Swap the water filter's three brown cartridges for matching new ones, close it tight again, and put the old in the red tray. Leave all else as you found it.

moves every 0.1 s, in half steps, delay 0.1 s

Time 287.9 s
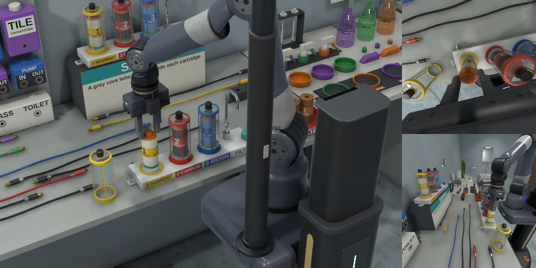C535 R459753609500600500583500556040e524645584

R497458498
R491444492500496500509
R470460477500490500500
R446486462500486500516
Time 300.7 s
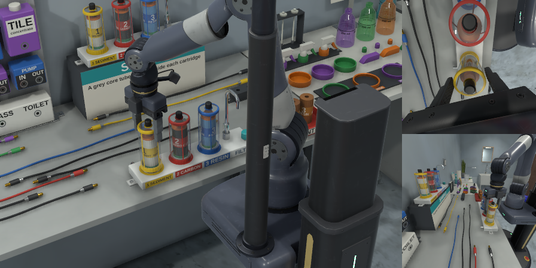C535 R459754609500600500577500436067e524645585

R502500501500488500460
R499498502502498501460
R499498502502500501490
R498498503502502501490
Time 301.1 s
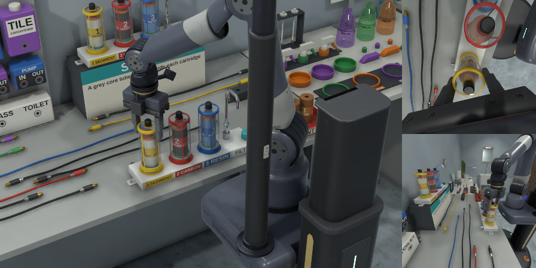C535 R459754609501600500587499451057e523645585

R498498503502502501490
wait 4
R498498503502530501500
R498498503502562501500
R499498502502586501500
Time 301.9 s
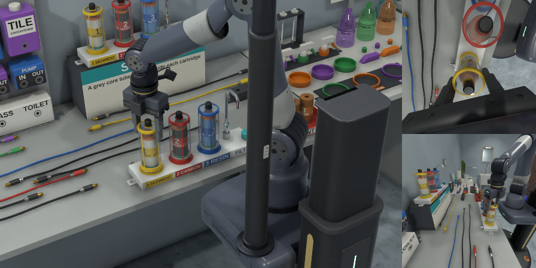C535 R459754609501600500583499444057e523645585

R501498503502604501500
R501498503502612501500
R501498503502612501500
R499498502502612501500
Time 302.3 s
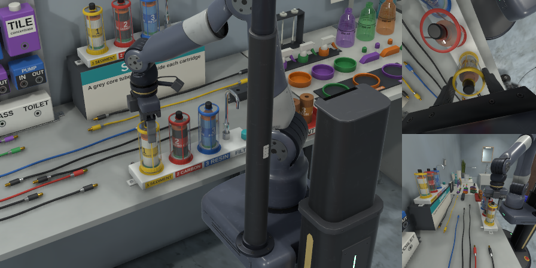C535 R459754609501600500524499403057e523645585

R500498500502614501500
R500498500502612501500
R500498500502610501500
R500498500503612499500
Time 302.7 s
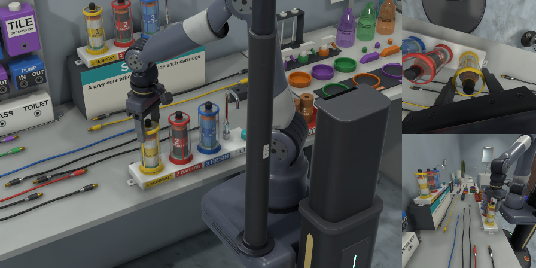C535 R459754609500600499443500418057e523645585

R500498500501612498500
R500498500501612498500
R498498499501610498500
R498498499501612498500
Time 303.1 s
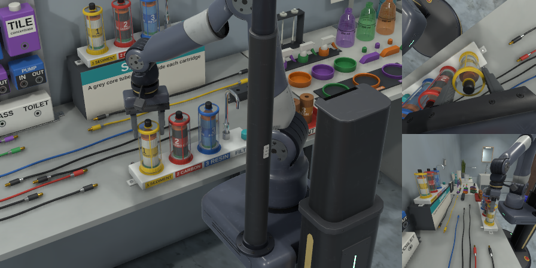C535 R459754609500600499401500489057e523645585

R498498499501612498500
R498498499500610500500
R497498498500612500500
R496498500500612500500
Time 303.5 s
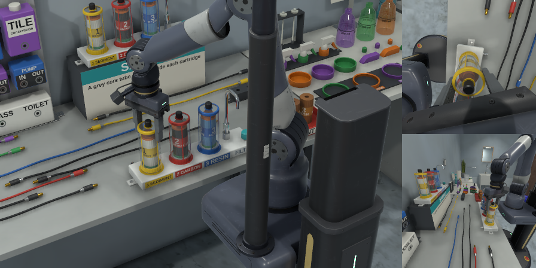C535 R459754609500600500426500567057e524645585

R496498500500610500500
R496498500500594500500
R496498500500572500510
R496498500500540500500
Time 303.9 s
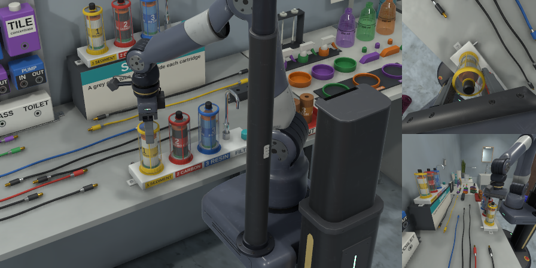C535 R459754609500600500495500600057e524645585

hold
hold
R502500501500496500500
R502500501500472500500
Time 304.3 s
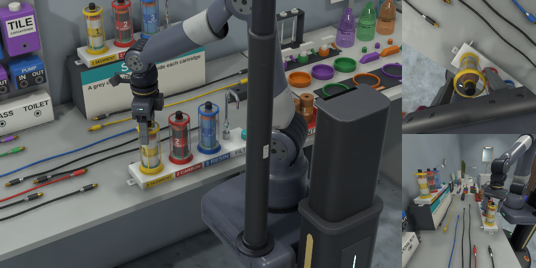C535 R458754609500600500513500599067e523645585

R502500501500442500500
R502498501500416500500
R503498499500398500500
R503500499500390500500
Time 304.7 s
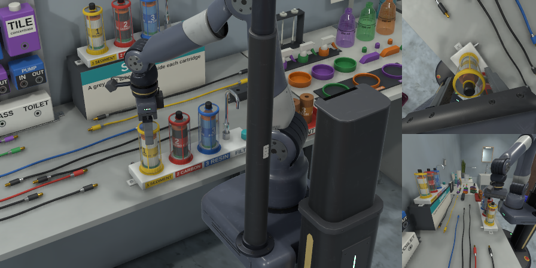C535 R458754609500600500474500597067e523645585

R502500501500388500500
R502498501498390499500
R502498501498388499500
R502500501500388500500
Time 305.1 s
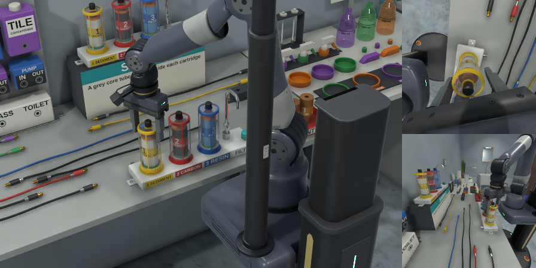C535 R459754609500600500411500545067e523645585

R503500499500388500500
R503500499500388500500
R502498501500390500500
R502498501500388500500
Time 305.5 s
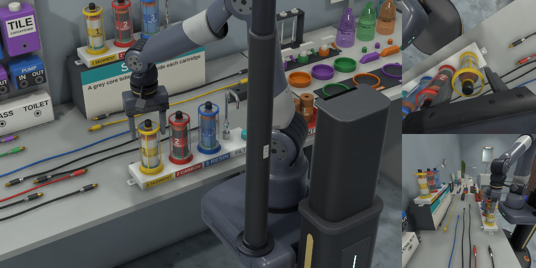C535 R459754609500600500407500463067e523645585

R502498501500388500500
R502500501500388500500
R502500501500388500500
R503500499500388500500
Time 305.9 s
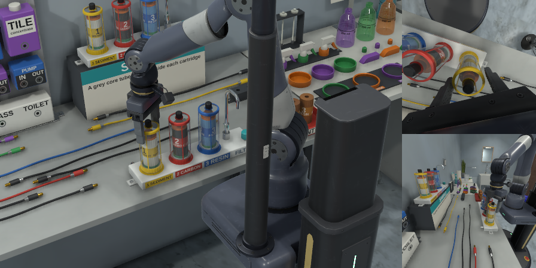C535 R459754609500600500467500406067e523645585

R501498498500390500500
R500498500500388500500
R502500501500392500500
R502500501500406500500
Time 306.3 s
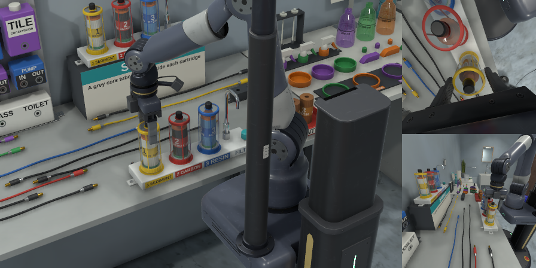C535 R459754609500600500549500413067e523645585

R502498501500428500460
R502498501500460500460
R502500501500488500460
R499500502502500501490
